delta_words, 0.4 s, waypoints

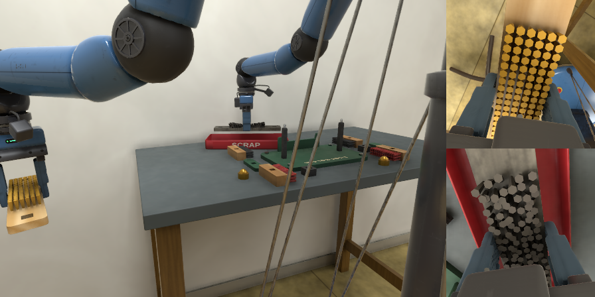R 88 185 1074, 0 100 0, 12 0 99, 51. L -380 199 481, 0 100 0, 80 0 60, 51. Base. Camera 1083, -1 25 97, 100 3 0

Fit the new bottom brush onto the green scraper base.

R down 57 tipaway 0 close 11 L right 0 close 11 B500500500
